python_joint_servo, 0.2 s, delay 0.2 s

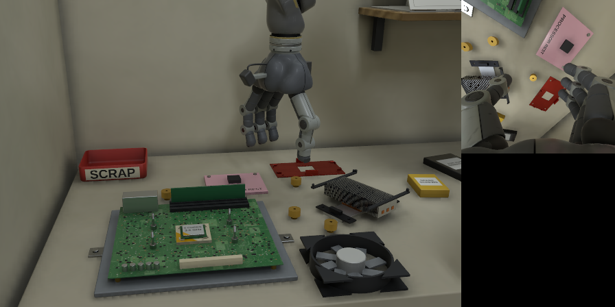R joints -13 36 -31 104 11 54 -22, 595 -104 101, 1 0 -100, 92 -38 1, 99, tips 0 -65 176, 30 57 178, 0 57 178, -30 57 178. Torso joints 763. Base. Camera 202 707 398, 50 -80 -34, -85 -53 0
arm.servo_j([-0.231, 0.632, -0.541, 1.813, 0.189, 0.936, -0.387])
arm.gripper.move(0.099)
arm.move_thumb(0.000, -0.065, 0.176)
arm.move_index(0.030, 0.057, 0.178)
arm.move_middle(0.000, 0.057, 0.178)
arm.move_ring(-0.030, 0.057, 0.178)
torso.move(0.763)
base.move(0.000, 0.000, 0.000)

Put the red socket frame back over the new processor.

arm.servo_j([-0.116, 0.721, -0.652, 1.726, 0.271, 1.016, -0.261])
arm.gripper.move(0.095)
arm.move_thumb(0.000, -0.061, 0.176)
arm.move_index(0.030, 0.059, 0.178)
arm.move_middle(0.000, 0.058, 0.178)
arm.move_ring(-0.030, 0.058, 0.178)
